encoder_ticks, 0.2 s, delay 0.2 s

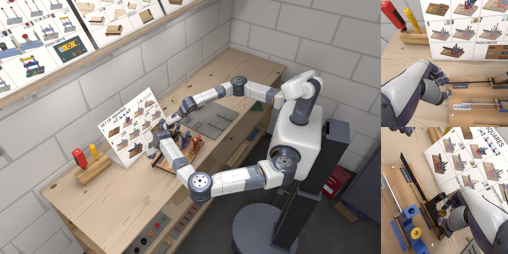R joints 81 24 -89 73 66 -51 28, 696 -62 91, 0 0 -100, 89 45 0, 6, tips 15 32 124, 15 63 125, 7 44 73, -10 40 65, -21 39 59. L joints 86 36 -87 76 76 -62 67, 690 153 148, -13 -40 -91, -94 -25 24, 18, tips 15 -31 124, 21 -64 125, 4 -63 125, -12 -64 122, -27 -66 110. Torso joints 728. Base. Camera 172 970 1253, 26 -67 -70, -93 -36 -1
2967,2325,1036,2874,2799,1463,2371,6,15,32,124,15,63,125,7,44,73,-10,40,65,-21,39,59,3026,2459,1054,2918,2909,1342,2812,18,15,-31,124,21,-64,125,4,-63,125,-12,-64,122,-27,-66,110,728,0,0,2048

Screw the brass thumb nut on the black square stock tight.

2966,2209,1033,2843,2565,1144,2994,0,15,37,122,16,57,123,7,44,69,-9,40,61,-20,39,55,3026,2460,1054,2918,2910,1342,2812,18,15,-31,124,21,-64,125,4,-63,125,-12,-64,122,-27,-66,110,728,0,0,2048
